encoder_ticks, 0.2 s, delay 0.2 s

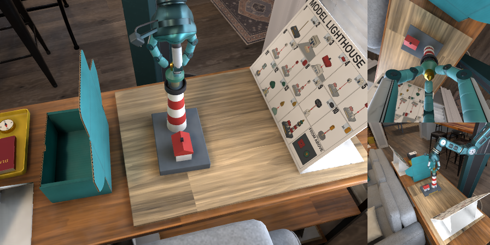R joints 84 28 88 14 -78 161, 157 -502 277, 0 0 -100, -45 89 0, 31, tips 0 -22 152, 22 13 151, -21 12 152. Torso joints 836. Base. Camera 343 -1026 792, -18 57 -80, 96 29 -1
3005,2365,3050,2202,1158,3881,31,0,-22,152,22,13,151,-21,12,152,836,0,0,2048

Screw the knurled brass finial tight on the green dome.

3005,2369,3058,2201,1146,3883,31,0,-25,152,22,13,152,-23,13,152,836,0,0,2048
